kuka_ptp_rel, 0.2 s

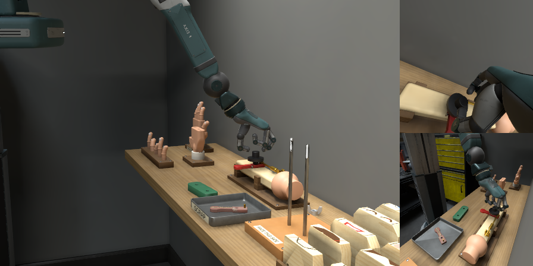R joints 1 83 69 -10 4, 719 3 102, 2 4 -100, 100 -8 2, 20, tips 17 22 107, 17 71 108, 7 44 65. Torso joints 935. Camera 500 -1537 458, 3 98 -19, 100 -4 0

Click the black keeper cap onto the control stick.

PTP_REL {A1 -0.01, A2 -5.14, A3 7.08, A4 -3.52, A5 0.00}
GRIP(34.2)
SET_thumb({thumb_x -2.5, thumb_y -15.4, thumb_z 9.1})
SET_index({index_x -2.5, index_y 19.2, index_z 12.3})
SET_middle({middle_x 0.0, middle_y 0.1, middle_z 3.5})
